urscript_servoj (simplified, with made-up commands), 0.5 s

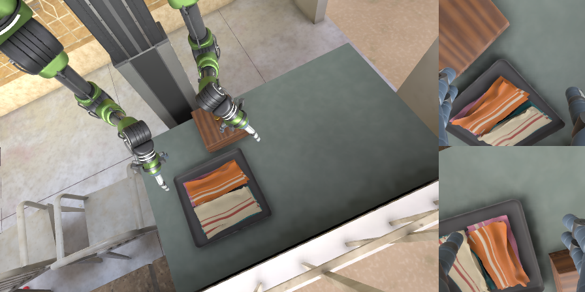R joints -25 -19 130 -24 -79 -143, 371 -134 161, 0 0 -100, -97 24 0, 119, tips 0 -69 146, 12 67 147, -12 68 147. L joints -14 -15 133 -32 -92 -134, 383 203 191, 0 0 -100, 76 65 0, 126, tips 0 75 145, 12 -74 147, -12 -74 147. Torso joints 720. Base. Camera 813 119 1081, -43 -1 -90, 41 89 -20
right: servoj([-0.4399, -0.3337, 2.2770, -0.4266, -1.3850, -2.4996])
right: rq_move(14)
right: set_thumb([0.000, -0.069, 0.146])
right: set_index([0.012, 0.067, 0.147])
right: set_middle([-0.012, 0.068, 0.147])
left: servoj([-0.2510, -0.2703, 2.3220, -0.5523, -1.5997, -2.3331])
left: rq_move(0)
left: set_thumb([0.000, 0.075, 0.145])
left: set_index([0.012, -0.074, 0.147])
left: set_middle([-0.012, -0.074, 0.147])
set_torso([0.720])
set_base([0.000, 0.000, 0.0000])

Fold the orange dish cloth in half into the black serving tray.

right: servoj([-0.5281, -0.2287, 2.1226, -0.4417, -1.3507, -2.4577])
right: rq_move(45)
right: set_thumb([0.000, -0.060, 0.146])
right: set_index([0.012, 0.061, 0.147])
right: set_middle([-0.012, 0.060, 0.147])
left: set_thumb([0.000, 0.075, 0.146])
